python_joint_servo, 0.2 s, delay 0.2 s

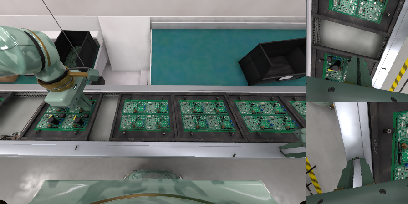R joints 105 121 -105 130 107 -92 -58, 264 -506 73, 0 0 -100, 100 8 0, 16. L joints 106 63 -83 136 133 -116 22, 400 241 174, 0 0 -100, -100 -1 0, 4. Torso joints 179. Base. Head 0 57. Camera 211 0 497, 54 0 -84, 0 -100 0
right.servo_j([1.835, 2.116, -1.839, 2.260, 1.871, -1.603, -1.008])
right.gripper.move(0.016)
left.servo_j([1.843, 1.102, -1.447, 2.373, 2.319, -2.025, 0.389])
left.gripper.move(0.004)
torso.move(0.179)
base.move(0.000, 0.000, 0.000)
head.move(0.002, 0.999)

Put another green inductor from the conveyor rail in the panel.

right.servo_j([1.829, 2.119, -1.753, 2.280, 1.972, -1.688, -0.968])
right.gripper.move(0.006)
left.servo_j([1.802, 1.189, -1.430, 2.356, 2.291, -2.019, 0.279])
left.gripper.move(0.000)
torso.move(0.180)
